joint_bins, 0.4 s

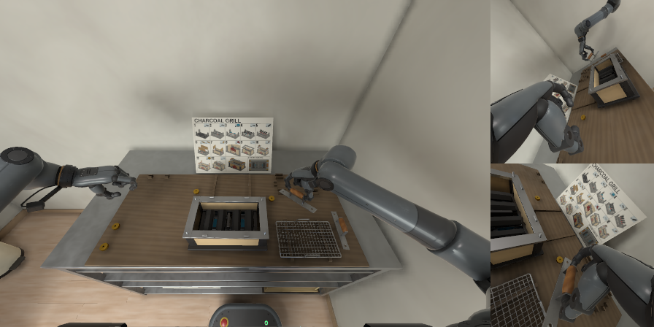R joints 20 64 -33 124 58 -70 21, 497 -204 168, -19 -7 -98, 83 52 -20, 37, tips 17 11 115, 27 83 117, 6 45 64, -14 42 56. L joints -12 70 17 102 122 -73 -67, 458 404 231, 13 -28 -95, -40 86 -31, 23, tips 17 -19 108, 26 -73 109, 6 -44 74, -13 -40 66. Torso joints 777. Base. Head 0 45. Camera 132 0 694, 71 0 -71, 0 -100 0

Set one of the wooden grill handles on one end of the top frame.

157 99 107 143 99 70 216 57 128 128 128 128 128 128 128 128 128 128 128 128 128 128 128 128 128 128 128 60 128 128 128 128 128 128 128 128 128 128 128 128 128 128 128 128 128 128
